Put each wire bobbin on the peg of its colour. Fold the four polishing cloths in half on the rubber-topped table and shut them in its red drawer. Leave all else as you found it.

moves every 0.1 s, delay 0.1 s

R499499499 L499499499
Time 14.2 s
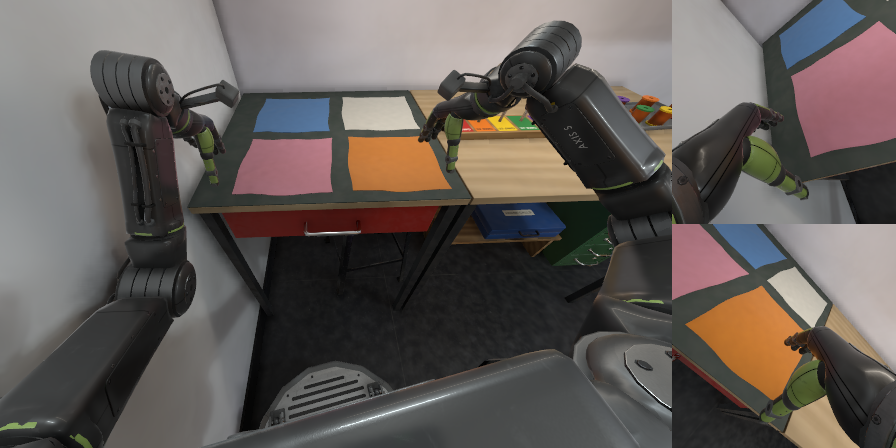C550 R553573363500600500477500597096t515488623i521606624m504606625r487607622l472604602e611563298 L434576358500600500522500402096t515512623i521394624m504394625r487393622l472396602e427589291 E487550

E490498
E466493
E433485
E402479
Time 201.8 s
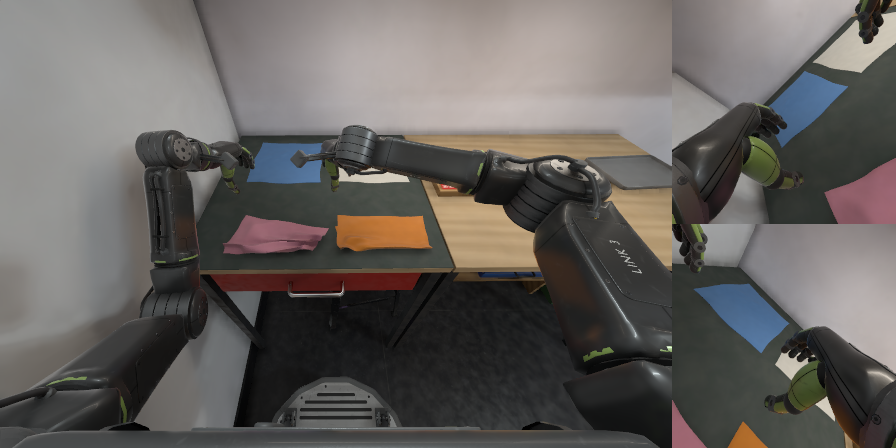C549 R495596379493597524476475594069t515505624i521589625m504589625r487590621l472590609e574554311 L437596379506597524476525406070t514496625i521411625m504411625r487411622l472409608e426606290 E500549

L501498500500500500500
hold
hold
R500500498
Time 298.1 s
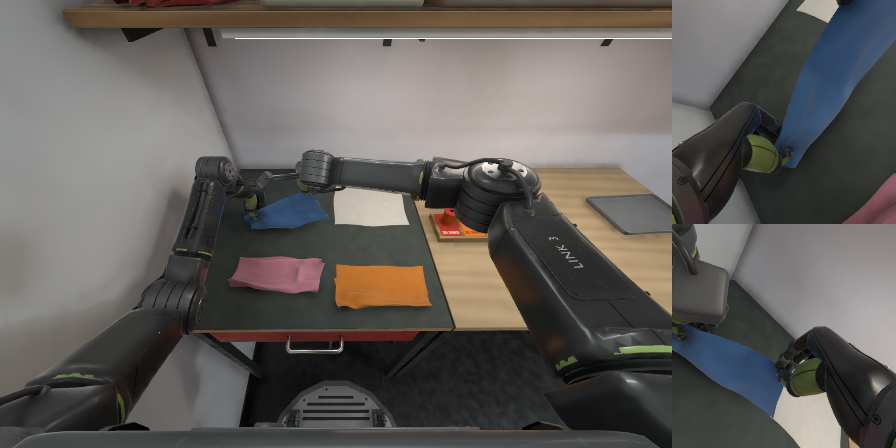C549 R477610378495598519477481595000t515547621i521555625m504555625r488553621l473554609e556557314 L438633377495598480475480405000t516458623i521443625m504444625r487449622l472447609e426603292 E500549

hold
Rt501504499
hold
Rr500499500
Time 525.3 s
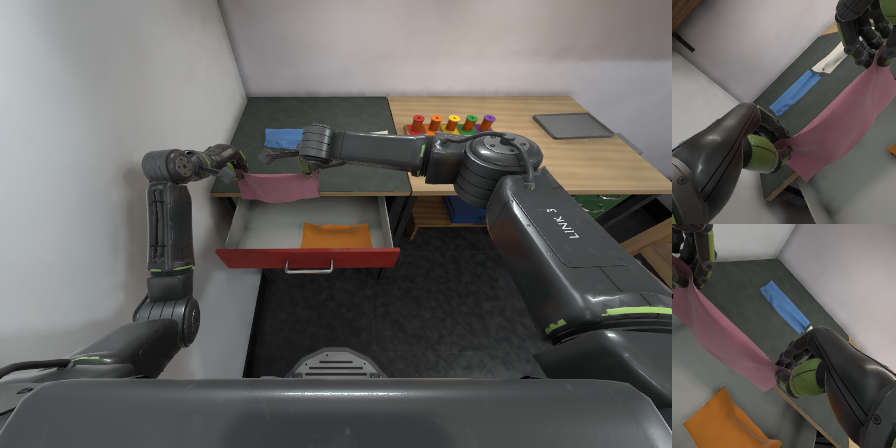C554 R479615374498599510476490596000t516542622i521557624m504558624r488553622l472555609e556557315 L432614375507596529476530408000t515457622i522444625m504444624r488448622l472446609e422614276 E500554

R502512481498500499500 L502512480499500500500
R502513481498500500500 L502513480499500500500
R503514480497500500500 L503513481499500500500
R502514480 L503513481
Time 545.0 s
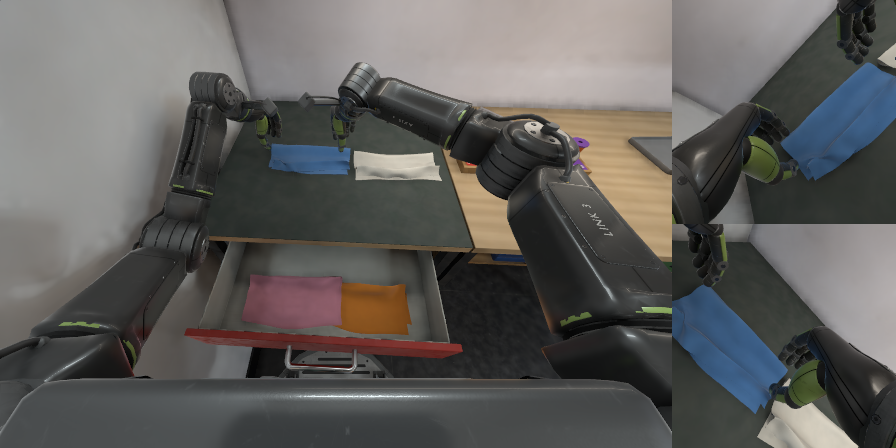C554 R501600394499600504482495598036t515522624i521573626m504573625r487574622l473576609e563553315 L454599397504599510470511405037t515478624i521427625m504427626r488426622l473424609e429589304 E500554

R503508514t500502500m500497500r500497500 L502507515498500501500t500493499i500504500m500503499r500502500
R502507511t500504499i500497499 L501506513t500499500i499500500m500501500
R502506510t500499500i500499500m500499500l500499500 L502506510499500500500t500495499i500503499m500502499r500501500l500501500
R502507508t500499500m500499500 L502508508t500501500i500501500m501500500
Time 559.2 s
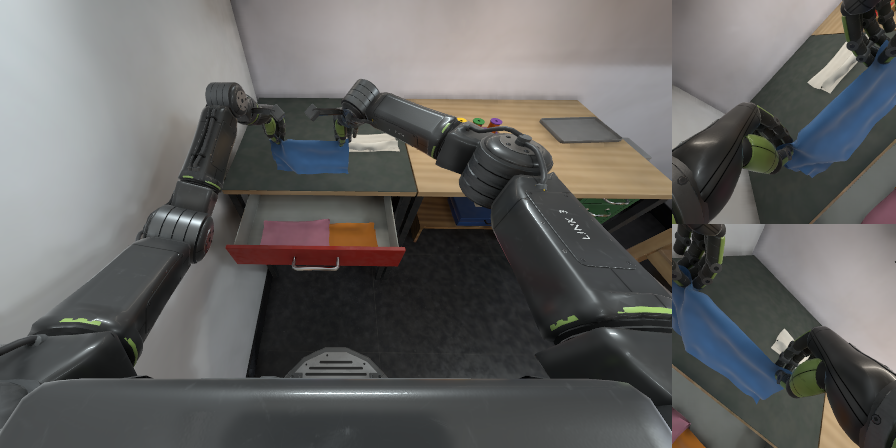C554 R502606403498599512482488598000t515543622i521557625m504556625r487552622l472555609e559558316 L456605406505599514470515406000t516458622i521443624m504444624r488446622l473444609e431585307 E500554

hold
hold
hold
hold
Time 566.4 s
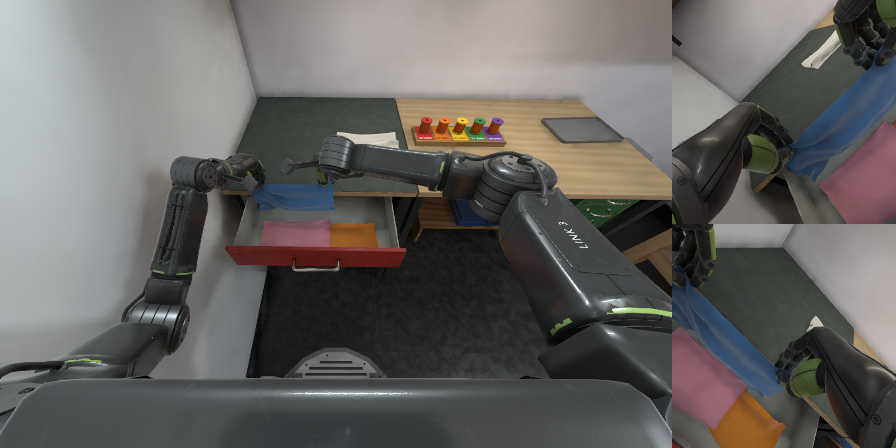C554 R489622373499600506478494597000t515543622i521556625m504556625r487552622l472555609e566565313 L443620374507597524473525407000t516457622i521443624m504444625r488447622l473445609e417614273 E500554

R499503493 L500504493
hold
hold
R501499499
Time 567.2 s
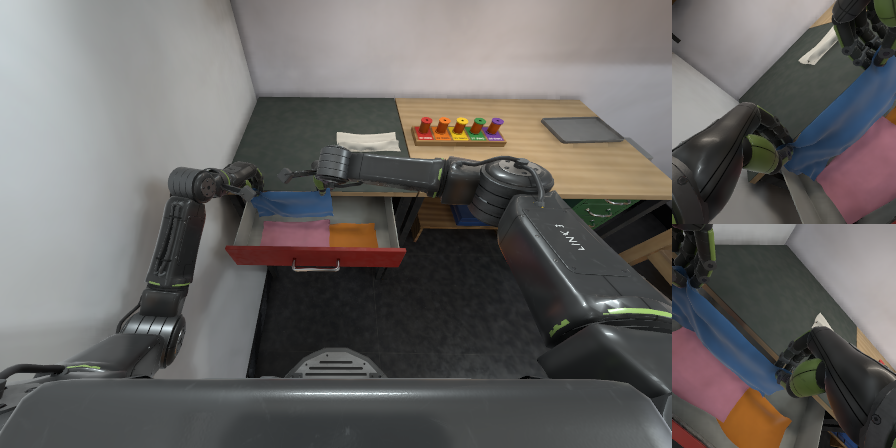C554 R488625369499600505478495597000t515543622i521556625m504556625r487552622l472555609e566566313 L442624370507597523473524407000t516457622i521443624m504444625r488447622l473445609e416616270 E500554

hold
hold
hold
hold
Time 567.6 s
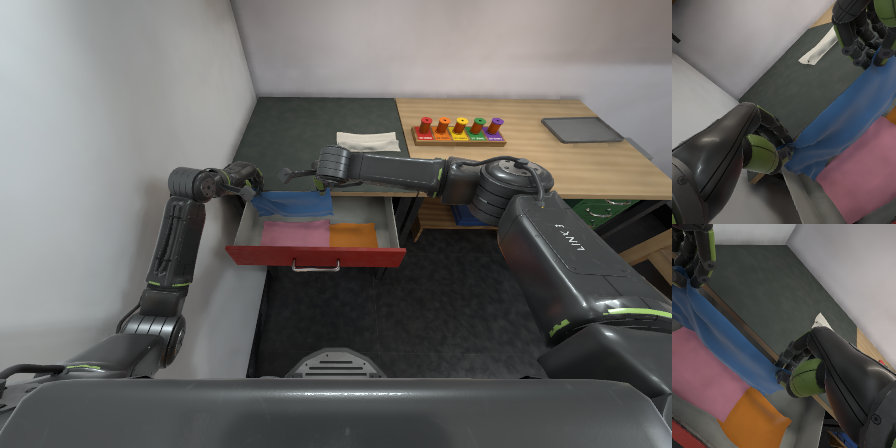C554 R488625369499600505478495597000t515543622i521556625m504556625r487552622l472555609e566566313 L442624370507597523473524407000t516457622i521443624m504444625r488447622l473445609e416616270 E500554

hold
hold
Le511504501
L500498499e520507501
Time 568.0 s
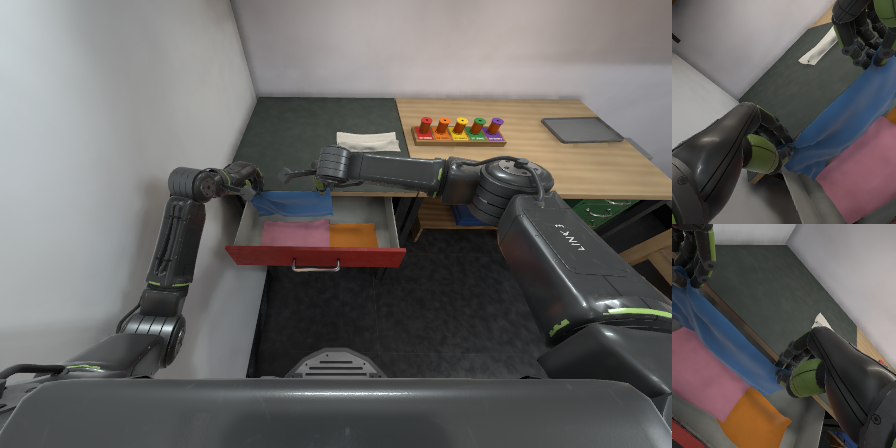C554 R488625369499600505478495597000t515543622i521556625m504556625r487552622l472555609e566566313 L442624370507597523473524407000t516457622i521443624m504444625r488447622l473445609e416616270 E500554

Le520506501
L501499499
hold
L500499499
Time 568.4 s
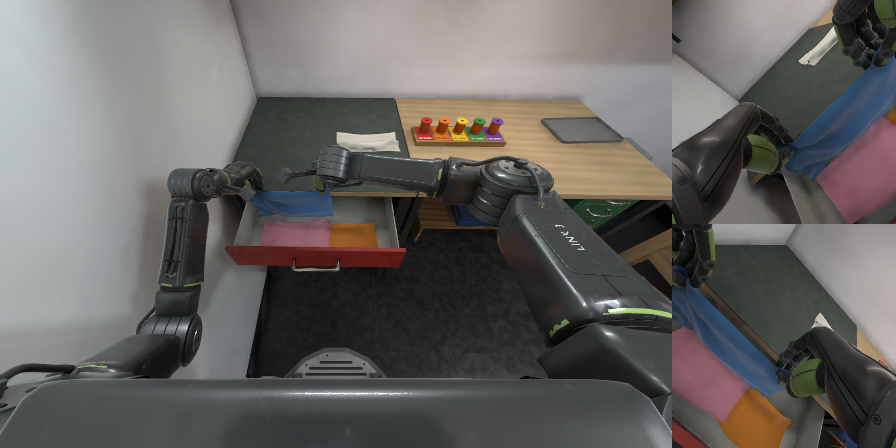C554 R488625369499600505478495597000t515543622i521556625m504556625r487552622l472555609e565566313 L442624370507597523473524407000t516457622i521443624m504444625r488447622l473445609e423618270 E500554

hold
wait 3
R501500497 L500500498
R501502495 L500502496
R500506492 L499506492499500501500
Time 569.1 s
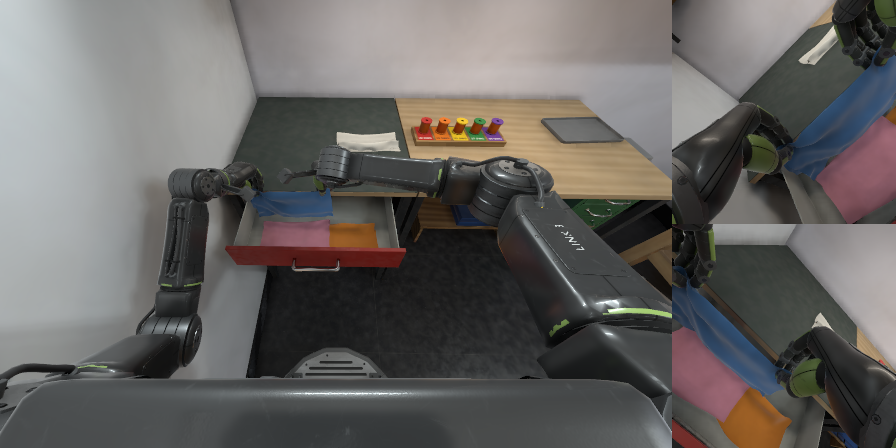C554 R488625368499600505478495597000t515543622i521556625m504556625r487552622l472555609e566567313 L442624369507597523473524407000t516457622i521443624m504444625r488447622l473445609e422618270 E500554

R499510488499500500500 L499509488498500501500
R499513485 L498512485497500501500
R499514484 L498513484497500501500
R499514483499500499500 L498514484497500501500
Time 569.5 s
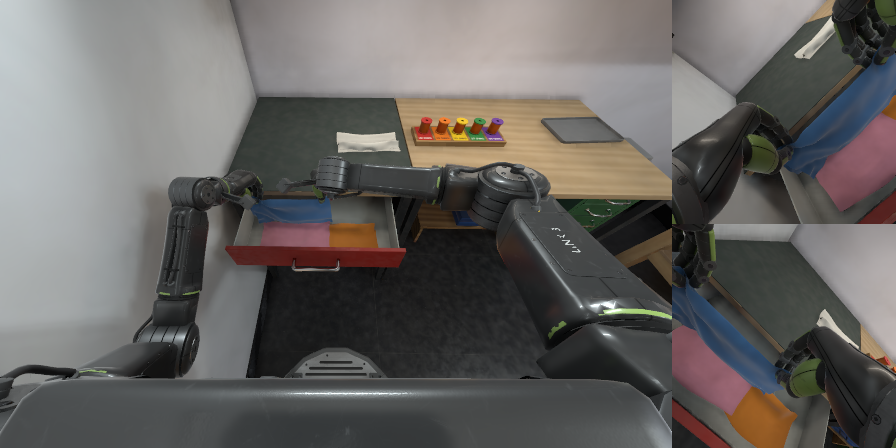C554 R487629364499600504478496597000t515543622i521556625m504556625r487552622l472555609e566569312 L441628365506598521473521406000t516458622i521443624m504444625r488447622l473445609e422620265 E500554

R499514484 L497514484497500501500i499506498
R498514484499500500500 L497514484497500501500
R499514485 L498513485497500501500
R500512487499500500500 L499511487497500502500
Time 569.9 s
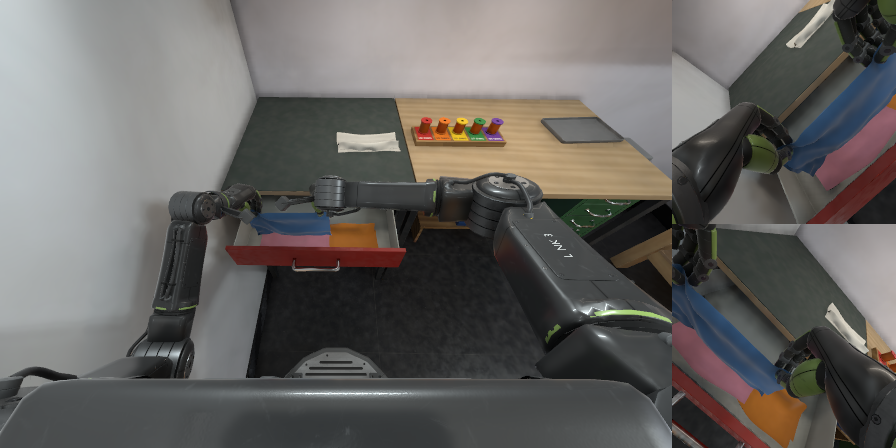C554 R486635358499600503478497598000t515543622i521557625m504556625r487552622l472555609e566573311 L440634359505598517473517405000t516458622i521443624m504444625r488447622l473445609e420622259 E500554

R500511488 L500511489
R500510490499500500500 L500510489497500501500
R501510491 L500509490497500501500
R501510492 L500509491497500501500
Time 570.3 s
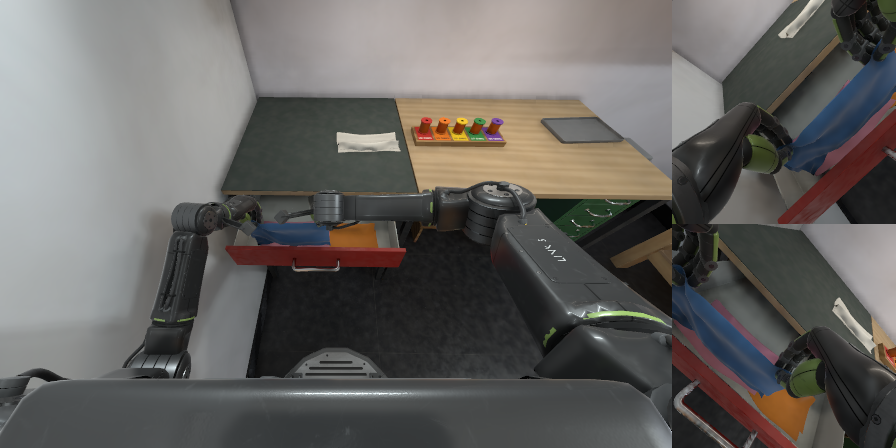C554 R486642352499600501478499598000t515543622i521557625m504556625r487552622l472555609e565576310 L439641353503599512473512405000t516458622i520443624m504444625r488447622l473445609e420623255 E500554

R501510493499500500500 L501510492497500501500
R501509496 L501509496
R502509499 L501509499499500500500
R502510501 L500510502499500500500
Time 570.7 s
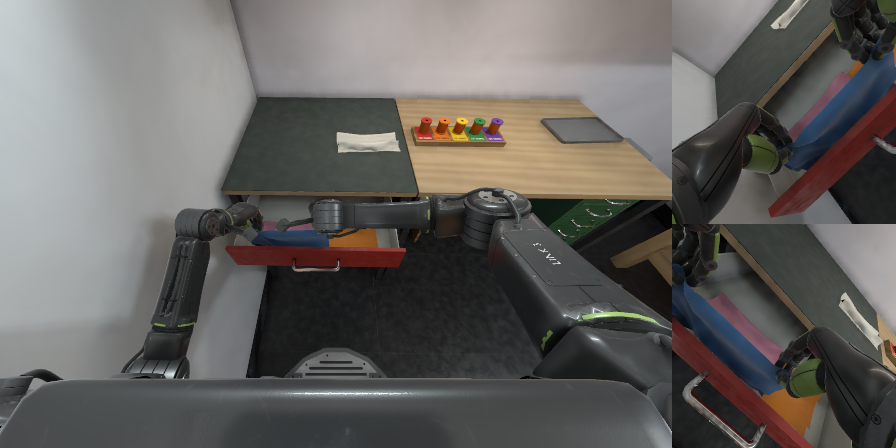C554 R486646349500600500478500598000t515543622i521557625m504556625r487552622l472555609e565579309 L439646350502600508473508404000t516458622i520443624m504444625r488447622l473445609e420623253 E500554

R502510504 L500511504499500501500
R501511508501500500500 L501511508
R501513511i499493498e495509497 L501512511
R502514512502500500500 L500513513501500500500
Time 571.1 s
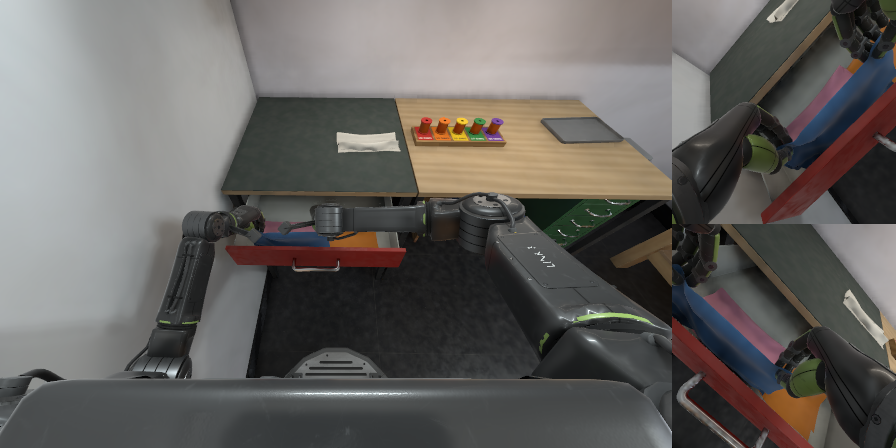C554 R486652352500600500478500598000t515543622i521557625m504556625r487552622l472555609e564581309 L439651352501600507472507404000t516458622i520443624m504444625r488447622l473445609e421623254 E500554

R502513513 L500513514502500499500
R502512513l500499500 L500511514
R502511513502500501500 L500510513502500500500
R502510513 L501509513503500500500
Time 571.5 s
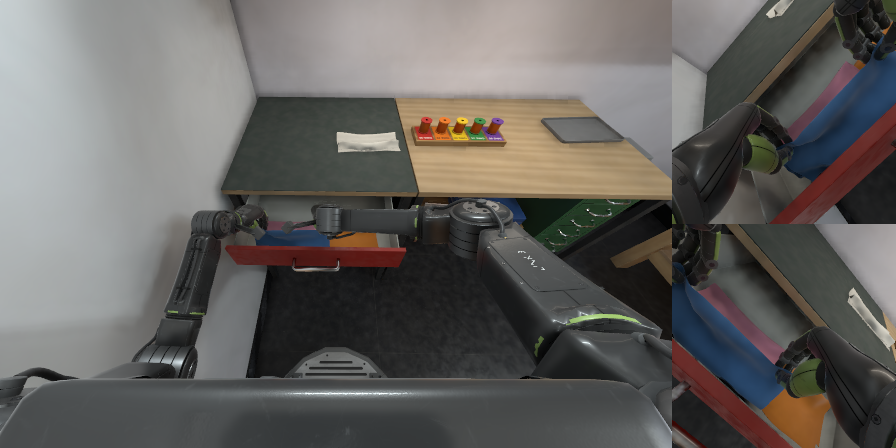C554 R486658357500600501478499598000t515543622i521557625m504556625r487552622l472554609e560584308 L439657359502600508472508404000t516458622i520443624m504444625r488447622l473445609e422623258 E500554

R502509512502500500500 L501509512
R502509512502500500500 L500509512502499500500
R501509512 L500508513502499500500
R502508511502500501500 L500508512502500500500
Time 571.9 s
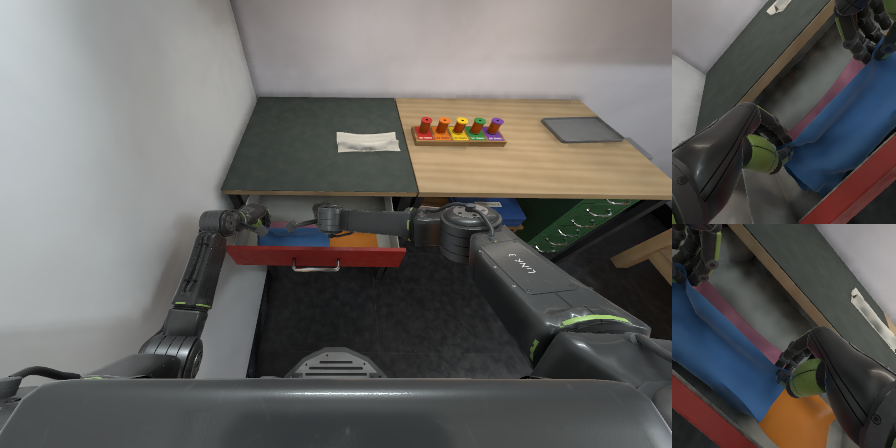C554 R486662362499600504478496597000t515543622i521557625m504556625r487552622l472554609e557586307 L439661364503599510472510404000t516458622i520443624m504444625r488447622l473445609e424622261 E500554

R502506511 L500507511502500499500
R502505511 L500505510502500499500
R502505511502500500500 L500505510503500500500
R502505510 L500504510
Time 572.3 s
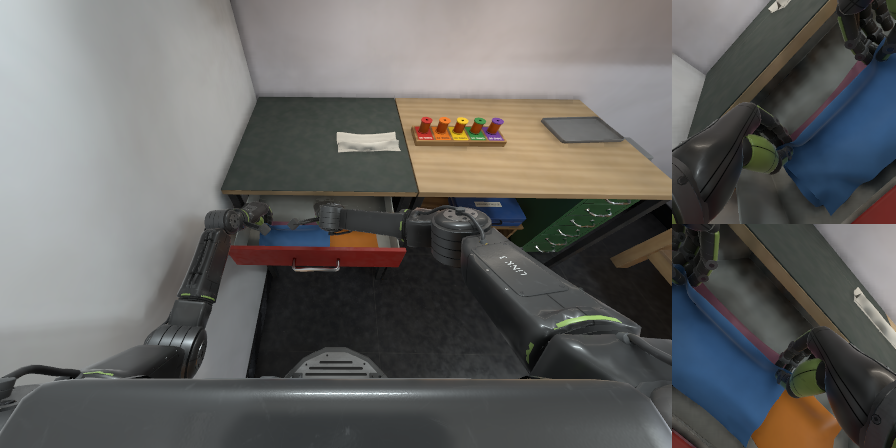C554 R486666368498600505478494597000t515543622i521557625m504556625r487552622l472554609e553587306 L439665370504599513473513405000t516458622i520443624m504444625r488447622l473445609e425621265 E500554

R503504508 L501504509502500500500
R502503505501500500500 L501502506
R502501503 L500500502
hold
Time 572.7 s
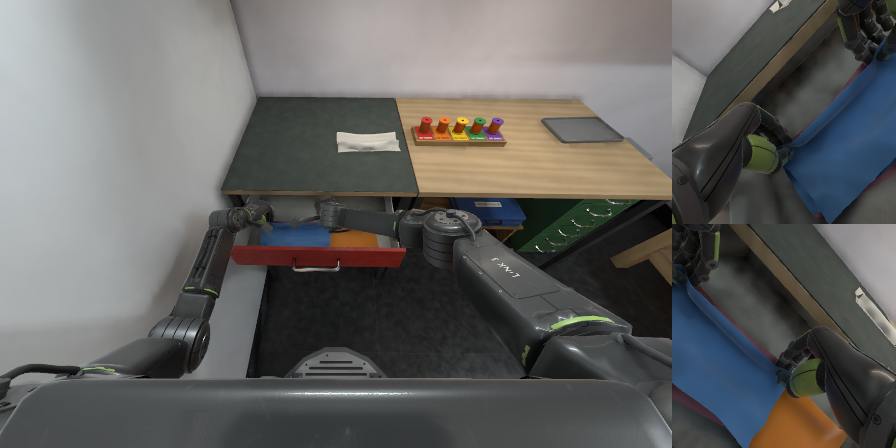C554 R486669372499600507478493597000t515543622i521557625m504556625r487552622l472554609e550588305 L440668374504599515473516405000t516458622i520443624m504444625r488447622l473445609e426620268 E500554

L500498500
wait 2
R502499500
R502500500 L500499500
R501501501501500501500 L500501501
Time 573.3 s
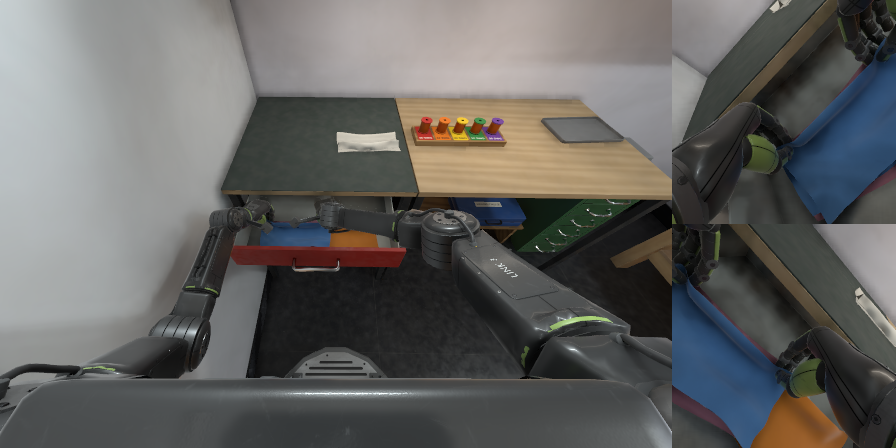C554 R486669373499600508478492597000t515543622i521557625m504556625r487552622l472554609e549588305 L440668374504599516473516405000t516458622i520443624m504444625r488447622l473445609e426620269 E500554

R501501502 L500502503
R502502503501500500500 L500503504
R502502504 L500503504
R502502503501500500500 L500504503
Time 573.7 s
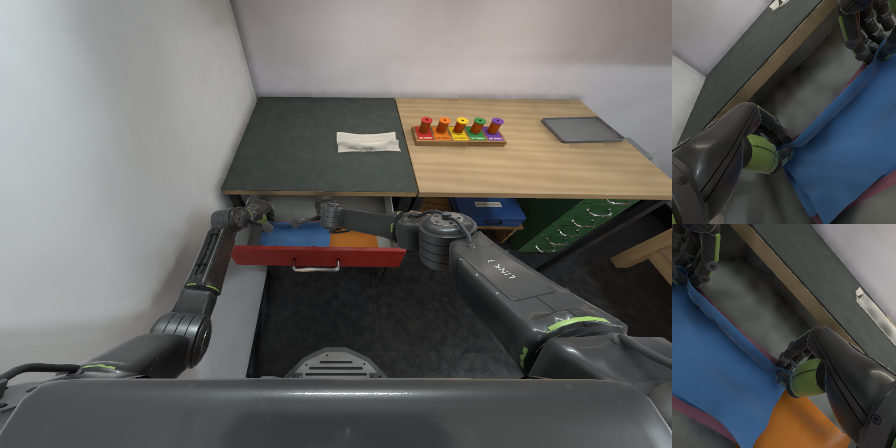C554 R486670374498600508478491597000t515543622i521557625m504556625r487552622l472554609e548589305 L439670376504599516473516405000t516458622i520443624m504444625r488447622l473445609e427619270 E500554

R502502502 L500503503
R502501501 L500501502
L500500501
R502499500
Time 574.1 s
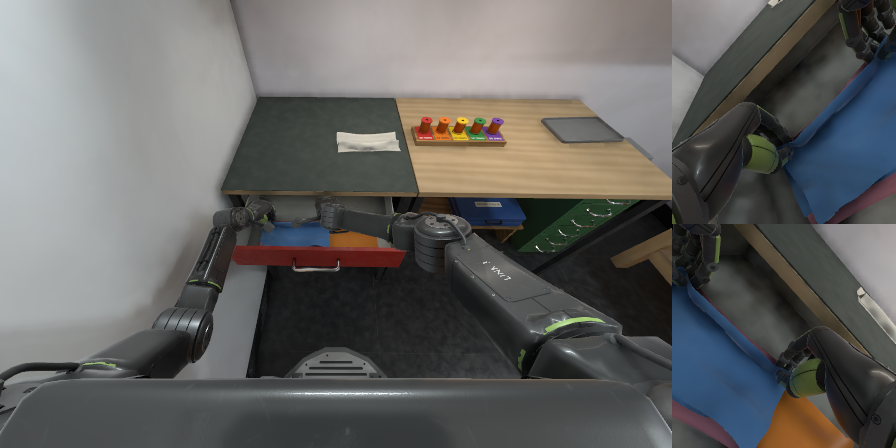C554 R486672375498600509478491597000t515543622i521557625m504556625r487552622l472554609e546590304 L439672377504599516473516405000t516458622i520443624m504444625r488447622l473445609e427618272 E500554

hold
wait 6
Rt501504499i500495498m500499499r500501500l500502500 Lt500496498i500504499r500499500l499499500
Rt500495501i500501499m500503500r500506500l500506500 Lt500504501i500499500m500497500r500495500l499494500
Rt500490502i500504500m500505501r500507499l500507500 Lt499509502i500496501m500495501r500492500l500493500
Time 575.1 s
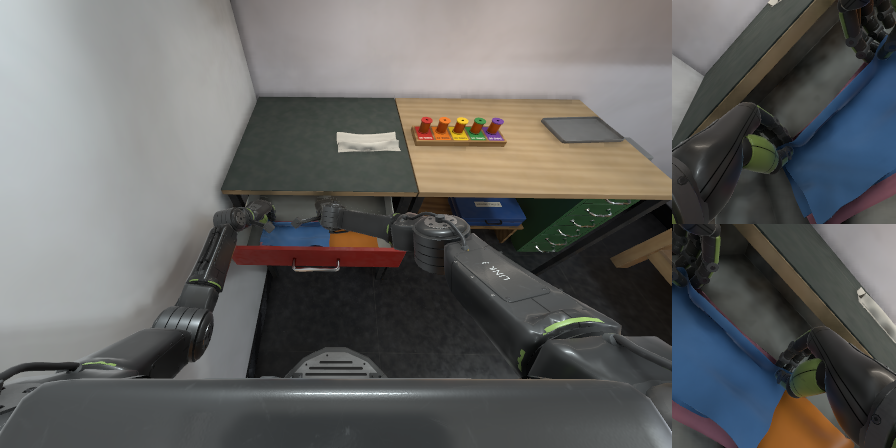C554 R486672375498600509478490597000t515543622i521557625m504556625r487552622l472554609e546590304 L439672378504599516473516405000t516458622i520443624m504444625r488446622l473445609e427618272 E500554

R502499499t500489502i500504500m500505501r500508500 Lt499510502m500495501l500493500
Ri500504501r500505500l500505500
Rt500495500i500503500m500503500r500504500l500505500 L502499499t500505500i500497500m500497500r500497500l500496500
Rt500498500i500502500 Lt500502500m500498500
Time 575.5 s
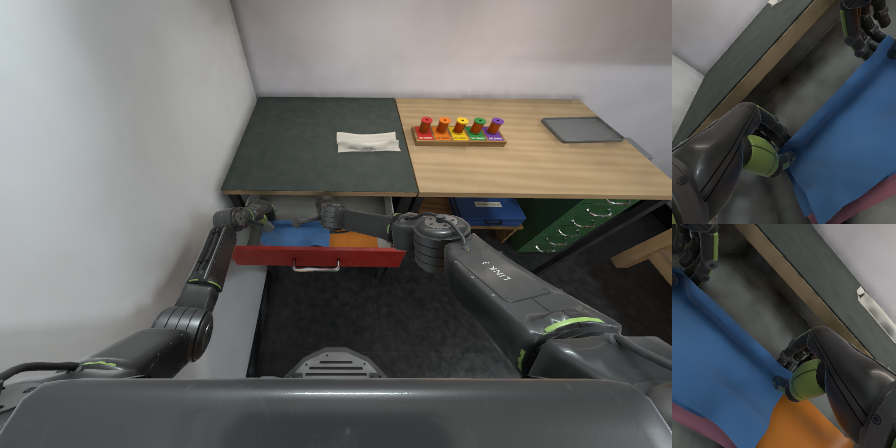C554 R487672376498600509478491597013t515533624i521561625m504561625r487561622l472561609e546590304 L439672378504599516473516405013t515467624i521439625m504439626r488439622l472437609e427618272 E500554

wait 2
Rt500499500i500502500m500502500r500502500l500502500 Lt500502500i500499500m500499500r500498500l500499500
hold
Rt500497500i500503500m500503500r500503500l500503500 Lt500503500i500497500m500497500r500497500l500498500
R500498499 L501497499l500498500
R500496499r500502500l500502500 L501496499l500498500
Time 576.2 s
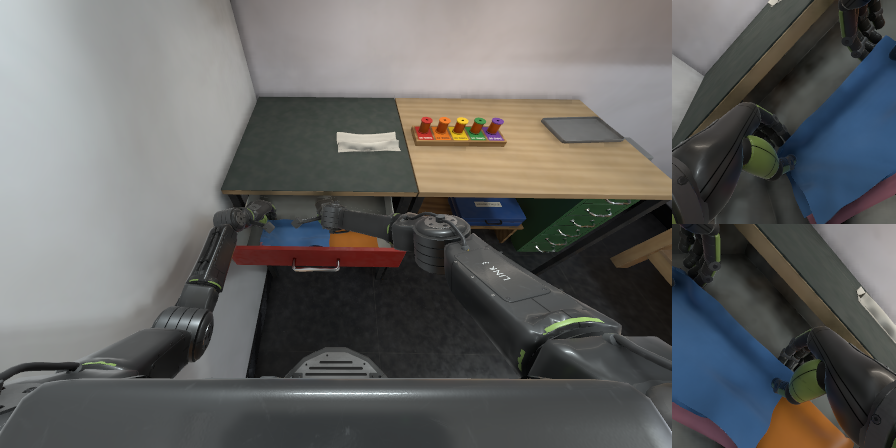C554 R487672376498600509478491597020t515530624i521565625m504565625r487565621l472567609e546590304 L439672378504599516473516405020t515471624i521436625m504436625r488435622l473433609e427618272 E500554

R501494499t500499500m500501500 L500494499
R502491498t500499500i500501500m500501500r500501500 L500491499t500501500m500499500r500499500l500499500
R501489498 L501489498
R501488498t500499500m500501500r500501500l500501500 L501487498i500499500l500499500
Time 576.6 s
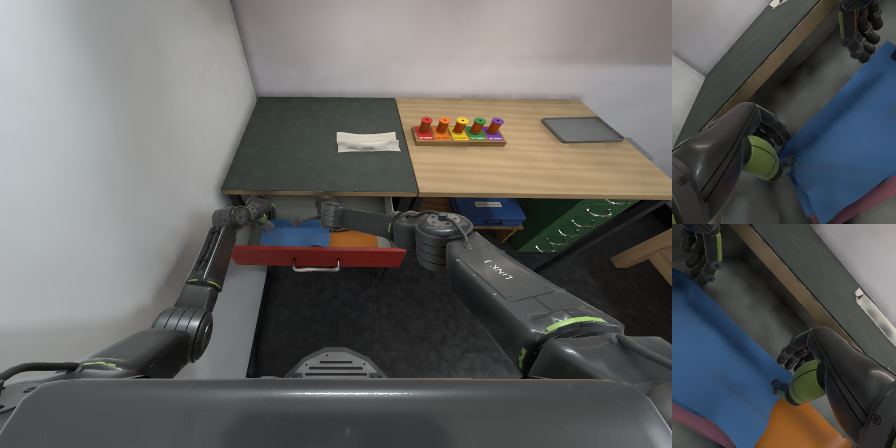C554 R486670375498600509478491597023t515528624i521566625m504566625r487567621l472569609e548589305 L439670377504599516473516405023t515472624i521434625m504434626r488433622l473431609e427618272 E500554

R501487497 L500485498
R501485497t500499500i500501500 L500484498501500500500t500501500m500499500r500499500e502500498
R501484497 L501484497
R501484497499500500500t500499500m500501500l500501500 L502483496i500499500l500499500
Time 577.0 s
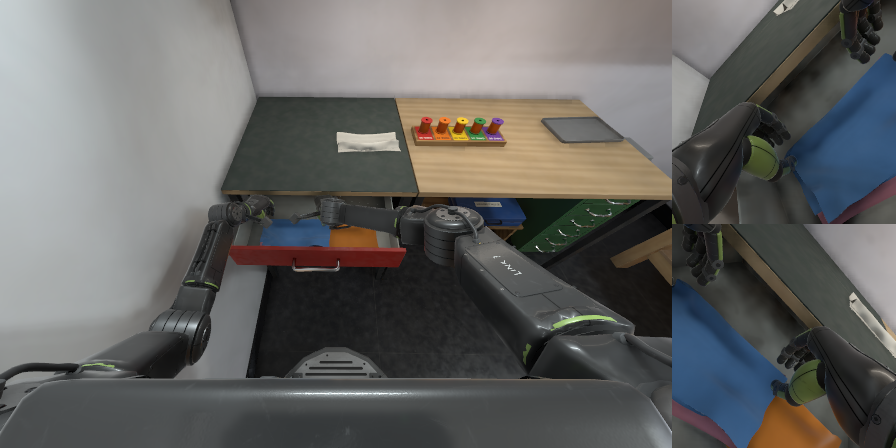C554 R487665375498600509478490597025t515527624i521567625m504567625r487568621l472570609e551586306 L439664377504599516473517405025t515473624i521433625m504433626r488433622l473431609e427619271 E500554

R501484497 L501483496501500500500
R501482497499500500500t500499500r500501500 L500482497t501501500r500499500
R500480497499500500500 L500480498501500499500
R500479498499500500500t500499500i500501500m500501500r500501500l500501500 L501478498t500502500i500499500m500499499l499499500
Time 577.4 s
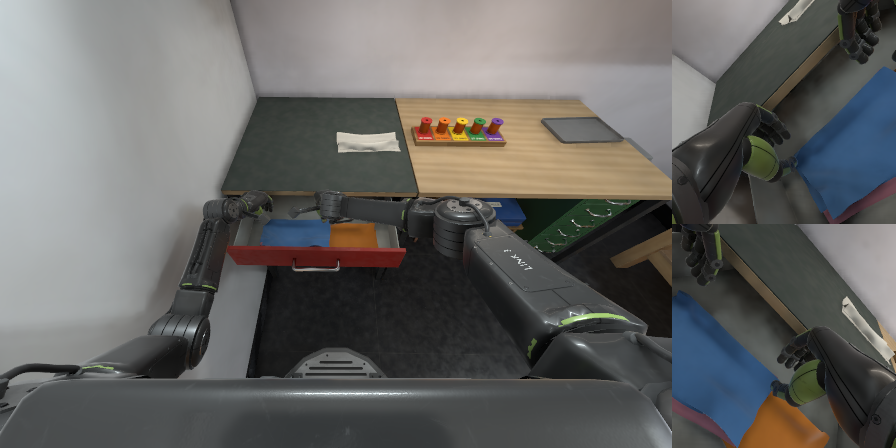C554 R487658374498600508478492597027t515526624i521568625m504568625r487568621l472570609e554583308 L439658376504598517473518405027t515474624i521432625m504432626r488432622l473430609e426619269 E500554

R501478498499500500500r500501500 L501477498501500500500t500501500m500499500
R501477498t500499500i500501500r500501500l500501500 L501476499t500501500m500498500r500499500l500499500
R501476499499500500500i500501500 L501476500l500499500
R501477501 L501476501501500500500
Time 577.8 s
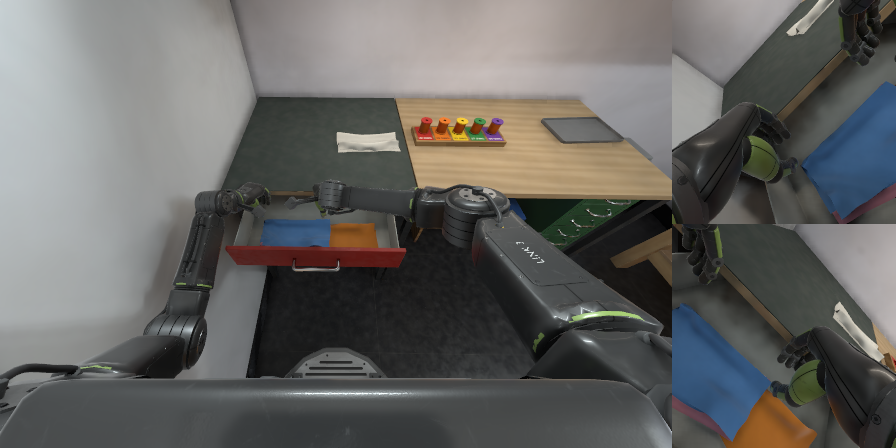C554 R486649373498600507478493597028t515525624i521569625m504569625r487569621l472571609e558578310 L439648375505598519473519406029t515475624i521431625m504431625r488431622l472429609e425619270 E500554

R501477504499500500500 L502477503
R500477507e499491503 L501478506
R501478508 L501478509501500500500
R501479509 L501479509
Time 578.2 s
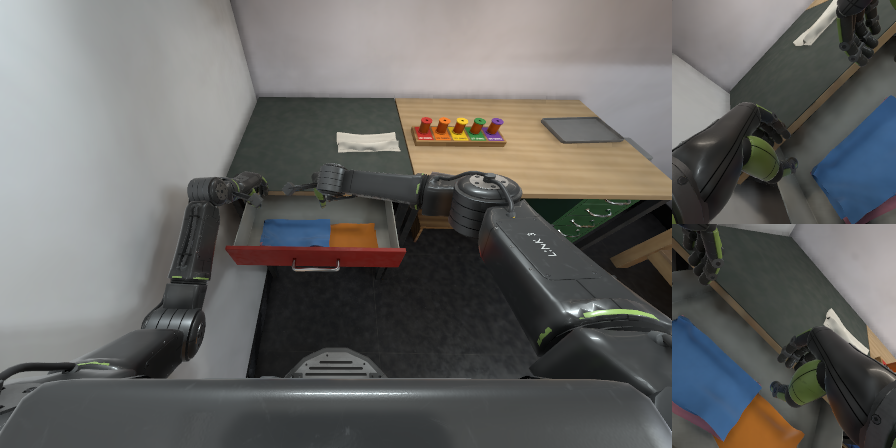C554 R487639375498600506478494597029t515525624i521569625m504569625r487570621l472571609e559573312 L439638377505598520473520406030t515475624i521431625m504430625r488430622l473428609e424617273 E500554

R501480509499500500500 L501480508501500499500
R501482507 L501482507
R501487505 L501487505
R501493502 L501492502
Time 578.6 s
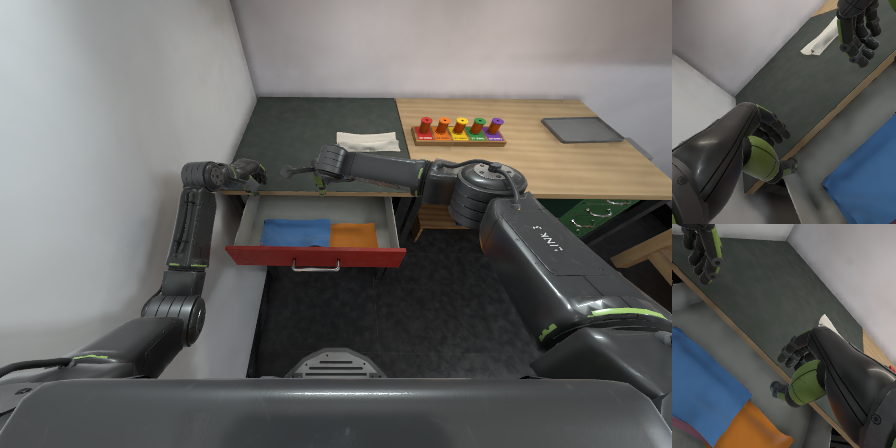C554 R487632379498600505478495597029t515525624i521569625m504569625r487570621l472571609e558568313 L439631381506598521474522406030t515475624i521431625m504430625r488430622l473428609e424614278 E500554

R501496500 L501497500
hold
hold
hold
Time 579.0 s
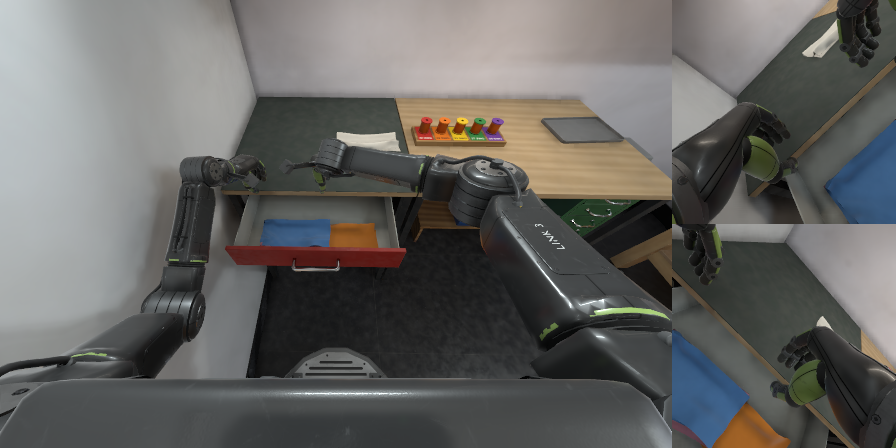C554 R487629380498600505478495597029t515525624i521569625m504569625r487570621l472571609e558567314 L440628382506598521474522406030t515475624i521431625m504430625r488430622l473428609e424613279 E500554

R503499500 L503498500
R506499501 L506498500
R512498502 L511498502499500501500
R517498503 L517497504
R521498504500499500500 L521497505498499501500e508495511
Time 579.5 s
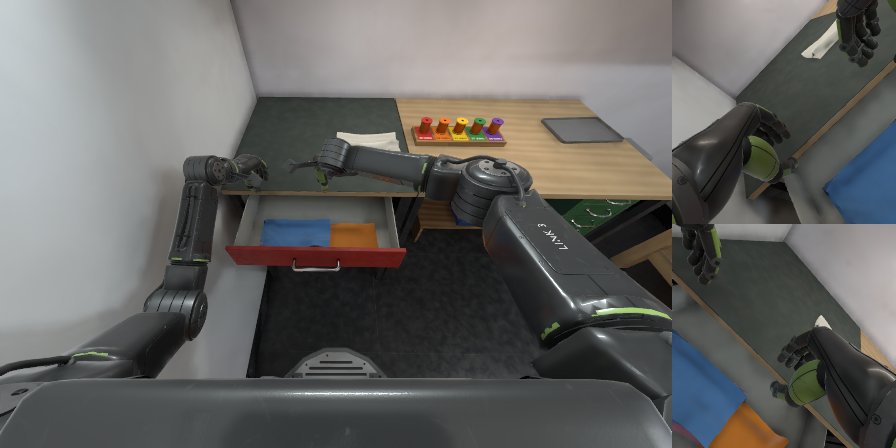C554 R489629381498600505478495597029t515525624i521569625m504569625r487570621l472571609e560567313 L442628383505598520473521406030t515475624i521431625m504430625r488430622l473428609e425613280 E500554

R523497505 L522498504497499501500e504493512
R524497506 L523497505e506492512
R523497505500499500500 L523497505498500501500e506491512
R522498505 L523497505497499501500e503490514
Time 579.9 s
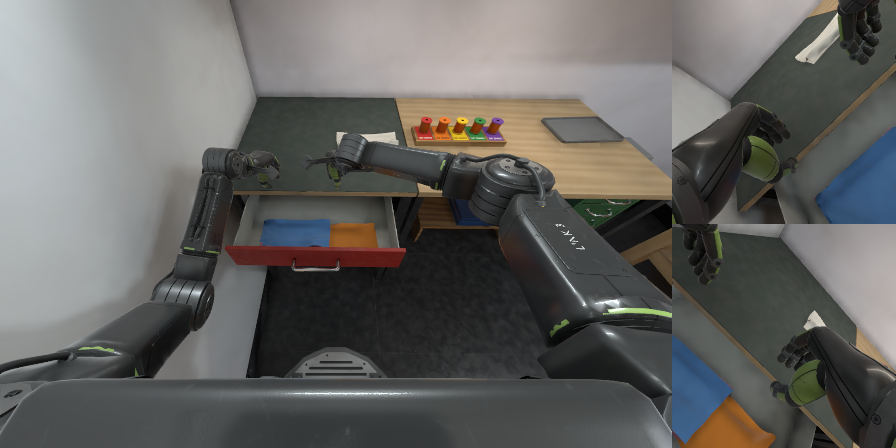C554 R498628384498600505477495597029t515525624i521569625m504569625r487570621l472571609e566566313 L451628385504598517474518405030t515475624i521431625m504430625r488430622l473428609e428610284 E500554

R522498505 L521498504e501490513
R522498505 L521498504498500500500e501489512
R521497505 L521498503498500500500e502488513
R521499504 L521498503498500500500e502489512
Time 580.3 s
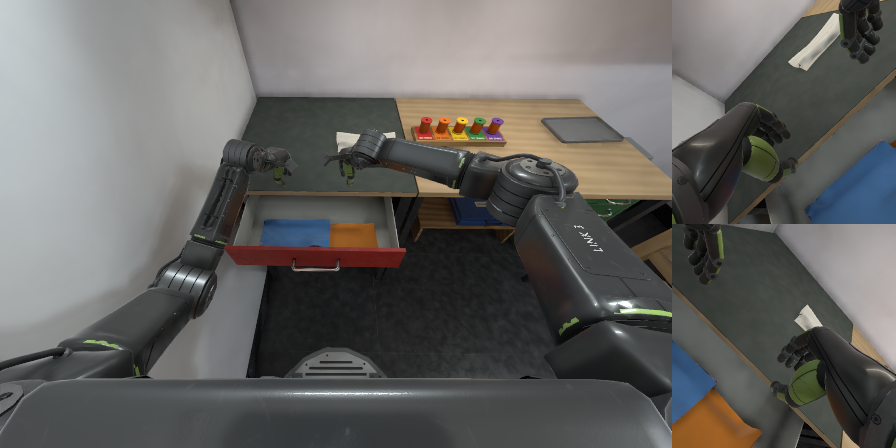C554 R508628386499600505476495597029t515525624i521569625m504569625r487570621l472571609e573565311 L461627388503599513475514404030t515475624i521431625m504430625r488430622l473428609e428606290 E500554

R520499504 L520499503498500500500e503489512
R520499504 L520499502498500501500e504488512
R519498504 L520498502
R518498503 L518498502499500500500
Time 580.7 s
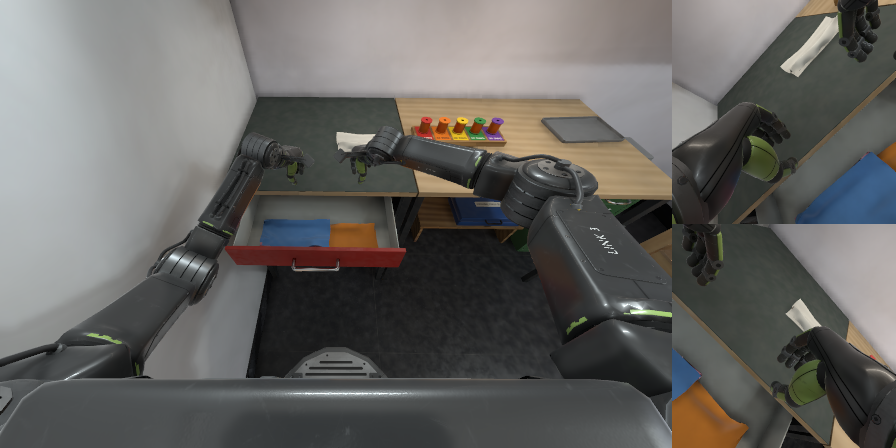C554 R517628389498600505476495597029t515525624i521569625m504569625r487570621l472571609e578565310 L470627389502599510475510404030t515475624i521431625m504430625r488430622l473428609e429601295 E500554

R515499502 L516499502498500500500
R510499501 L511499501
R506499500 L505499500
hold
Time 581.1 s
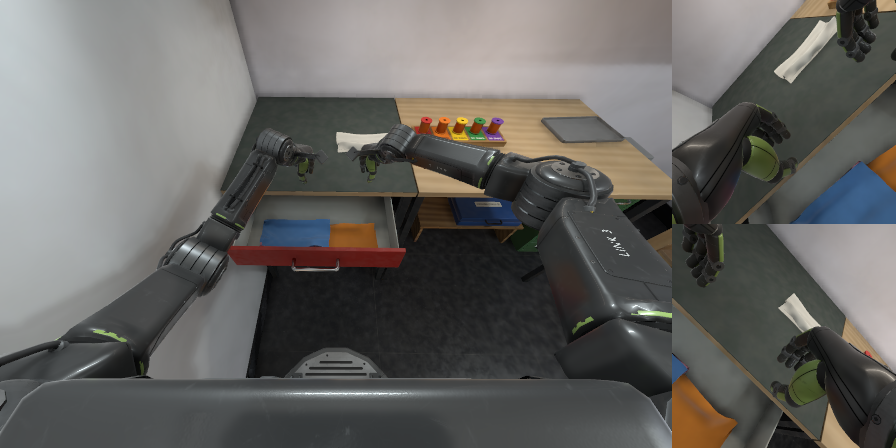C554 R523628390498600505476495597029t515525624i521569625m504569625r487570621l472571609e581565309 L476627390502600508475508404030t515475624i521431625m504430625r488430622l473428609e434599297 E500554

hold
hold
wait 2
R498499499 L499499499
L498499498
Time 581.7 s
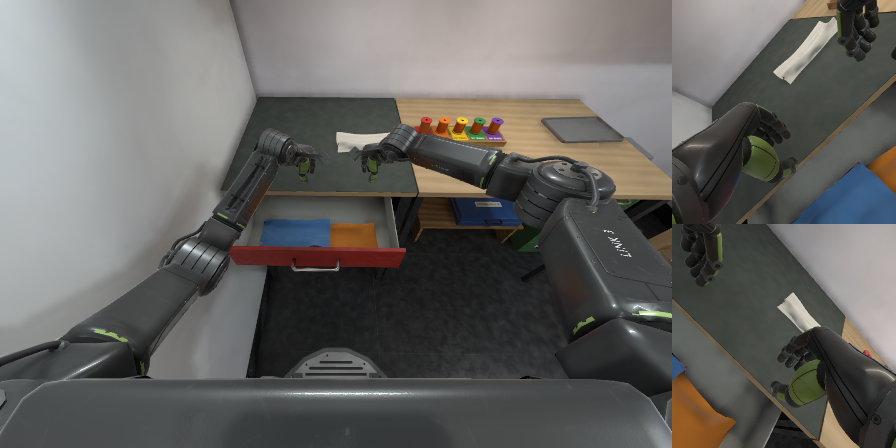C554 R524628391498600505476495597029t515525624i521569625m504569625r487570621l472571609e582564309 L477627391502600508475508404030t515475624i521431625m504430625r488430622l473428609e434599297 E500554

hold
hold
hold
B502499500
